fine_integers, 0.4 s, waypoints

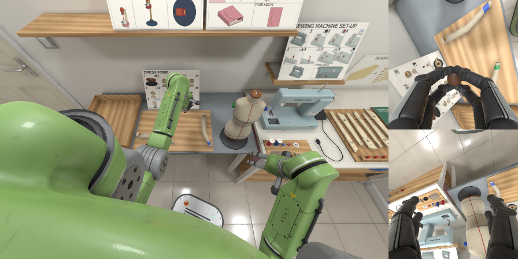R 371 -181 1101, 37 0 -93, 0 100 0, 126, tips 18 -74 147, 18 74 147, -18 74 147, -18 -74 147. L 562 279 1051, 38 7 -92, -92 6 -38, 0, tips 20 7 145, 18 -6 145, -18 -4 146, -18 8 147. Base. Camera 94 28 1654, 48 21 -85, 40 -92 0
37075,-18075,110069,10,27576,14,12610,1842,-7387,14666,1842,7370,14671,-1842,7368,14672,-1842,-7370,14671,56181,27909,105144,-19334,20152,-3062,0,1986,687,14480,1842,-561,14515,-1842,-353,14610,-1842,778,14650,0,0,0

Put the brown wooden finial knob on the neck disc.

37120,-18081,110072,1,27565,11,12610,1842,-7381,14669,1842,7362,14675,-1842,7362,14675,-1842,-7362,14675,59538,18706,112653,-23797,16180,-4906,0,1874,-276,14001,1842,1122,13628,-1842,1507,13599,-1842,-1242,13635,-13,5,1
